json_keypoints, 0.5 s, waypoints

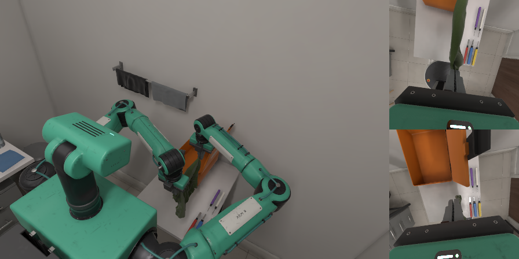R 603 -75 294, 11 2 -99, 4 -100 -1, 2. L 367 -84 293, 19 0 -98, 2 -100 0, 2. Base. Camera -135 -372 1063, 72 34 -61, 49 -86 10
{"right": {"points": [589.8, -76.8, 413.1, 602.8, -63.9, 294.0, 603.7, -85.9, 293.7]}, "left": {"points": [343.9, -84.2, 411.1, 366.9, -95.1, 293.3, 366.5, -73.2, 293.3]}, "base": [0.0, 0.0, 0.000]}

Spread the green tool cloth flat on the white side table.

{"right": {"points": [592.4, -83.8, 422.7, 605.2, -70.8, 303.6, 606.0, -93.7, 303.4]}, "left": {"points": [345.7, -87.7, 421.3, 368.8, -97.7, 303.6, 368.6, -77.7, 303.5]}, "base": [0.0, -0.2, 0.000]}
